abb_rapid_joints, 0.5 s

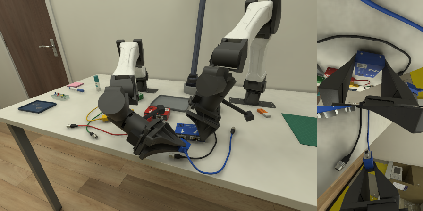R joints 22 61 54 16 37 43, 551 66 858, 12 91 -39, -16 41 90, 15. L joints 23 25 96 47 69 -57, 418 115 823, 4 -41 -91, 99 12 -1, 60. Camera 868 135 1138, -83 -34 -44, -36 93 -2
T_ROB_R: MoveAbsJ [22.1,61.3,53.8,16.0,36.9,43.2], vmax, fine, tool0;
T_ROB_R: g_MoveTo 15.1;
T_ROB_L: MoveAbsJ [23.4,25.1,96.0,46.5,68.5,-57.2], vmax, fine, tool0;
T_ROB_L: g_MoveTo 59.6;

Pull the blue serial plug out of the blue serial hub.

T_ROB_R: g_MoveTo 5.1;
T_ROB_L: MoveAbsJ [23.3,25.1,96.8,45.6,68.6,-57.2], vmax, fine, tool0;
T_ROB_L: g_MoveTo 74.6;
